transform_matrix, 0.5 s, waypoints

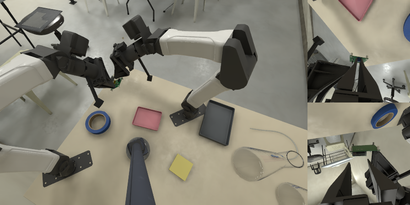R 313 -40 167, 25 83 -50, -90 38 19, 47. L 267 2 152, 20 -53 -83, 27 84 -47, 9. Camera -102 -26 626, 42 -19 -89, -41 -91 0
right matrix: -0.346 -0.904 0.250 0.313 -0.401 0.384 0.832 -0.040 -0.848 0.187 -0.496 0.167; gripper: 0.047
left matrix: -0.943 0.268 0.198 0.267 0.128 0.840 -0.527 0.002 -0.308 -0.471 -0.827 0.152; gripper: 0.009

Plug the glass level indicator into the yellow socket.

right matrix: 0.254 -0.937 0.239 0.305 -0.520 0.076 0.851 -0.063 -0.816 -0.340 -0.468 0.169
left matrix: -0.943 0.267 0.200 0.267 0.127 0.841 -0.525 0.002 -0.309 -0.470 -0.827 0.152; gripper: 0.004
